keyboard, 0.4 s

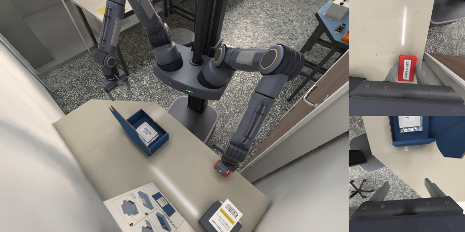R -308 691 584, 0 100 0, -71 0 -71, 96. L 203 804 215, 0 100 0, 71 0 71, 44. Base. Camera 839, -2 85 53, 100 3 0

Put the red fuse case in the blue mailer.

L> a60 r56 w32 x10
